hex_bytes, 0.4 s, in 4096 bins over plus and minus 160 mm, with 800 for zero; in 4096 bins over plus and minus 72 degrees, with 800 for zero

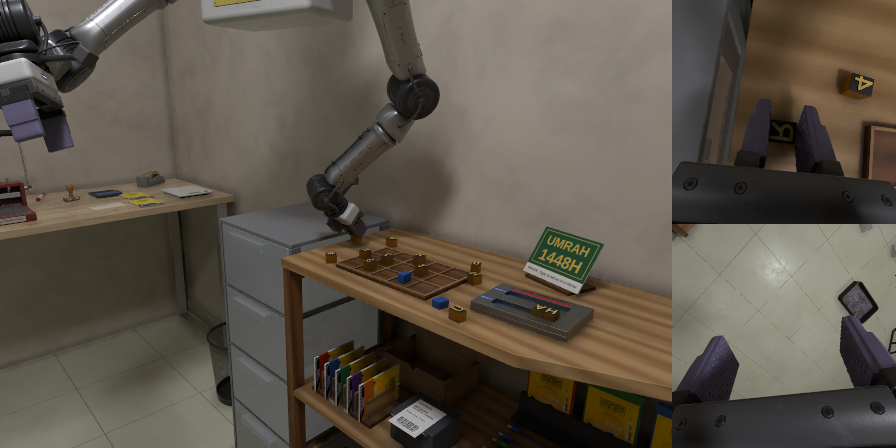R -441 57 733, 29 94 -19, 15 -24 -96, 94. L 56 358 1278, 53 70 47, 66 0 -75, 25. Camera 1260, 0 26 97, 100 0 0

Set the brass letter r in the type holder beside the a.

800800800800800800000921A4C64E73D7FF8BFFFE
